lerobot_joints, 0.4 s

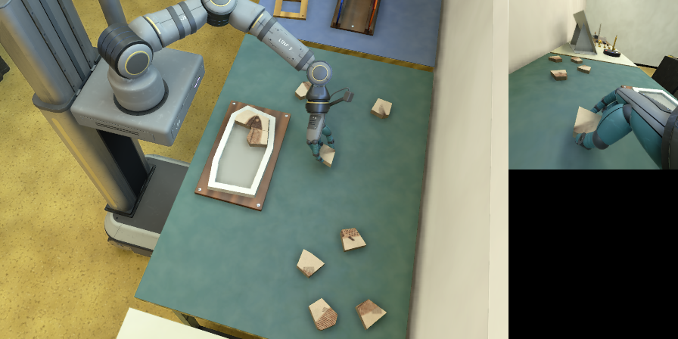R joints -56 84 -66 78 25 52 134, 586 3 50, 52 -20 -83, -37 -93 -1, 26, tips 13 11 104, 12 63 105, 5 37 54. Torso joints 569. Base. Camera 561 -627 1025, -13 47 -87, 96 27 0
{"j1.pos": -56.4, "j2.pos": 83.5, "j3.pos": -66.3, "j4.pos": 77.7, "j5.pos": 24.9, "j6.pos": 51.9, "j7.pos": 134.0, "grip.pos": 32, "thumb_x.pos": 12.5, "thumb_y.pos": 11.4, "thumb_z.pos": 104.4, "index_x.pos": 12.2, "index_y.pos": 63.2, "index_z.pos": 105.2, "middle_x.pos": 5.3, "middle_y.pos": 36.5, "middle_z.pos": 53.7, "t1.pos": 569.3, "forward.pos": 0.0, "left.pos": 0.0, "turn_left.pos": 0.0}

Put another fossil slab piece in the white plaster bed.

{"j1.pos": -62.6, "j2.pos": 60.6, "j3.pos": -59.8, "j4.pos": 116.8, "j5.pos": 20.3, "j6.pos": 6.6, "j7.pos": 104.5, "grip.pos": 13, "thumb_x.pos": 13.7, "thumb_y.pos": 31.6, "thumb_z.pos": 100.4, "index_x.pos": 14.8, "index_y.pos": 43.4, "index_z.pos": 100.3, "middle_x.pos": 5.3, "middle_y.pos": 37.5, "middle_z.pos": 52.9, "t1.pos": 569.3, "forward.pos": -0.2, "left.pos": 0.0, "turn_left.pos": 0.0}
